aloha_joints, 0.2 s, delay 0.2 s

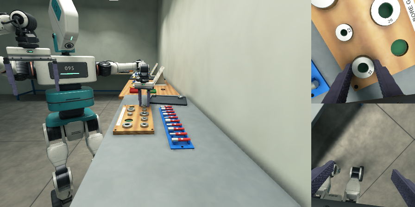R joints 120 37 -91 98 116 -103 64, 420 -160 226, 0 0 -100, 0 -100 0, 128. L joints 72 98 -70 126 -87 90 -22, 302 427 35, 0 0 -100, -77 -64 0, 48. Torso joints 334. Base. Camera 1215 -134 367, -78 56 -29, 58 81 2
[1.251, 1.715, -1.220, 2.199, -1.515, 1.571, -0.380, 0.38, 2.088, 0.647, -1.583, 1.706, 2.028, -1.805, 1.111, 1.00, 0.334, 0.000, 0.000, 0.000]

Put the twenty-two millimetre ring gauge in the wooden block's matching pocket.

[1.249, 1.716, -1.223, 2.200, -1.519, 1.566, -0.380, 0.49, 2.088, 0.646, -1.583, 1.706, 2.028, -1.805, 1.111, 1.00, 0.334, 0.000, 0.000, 0.000]
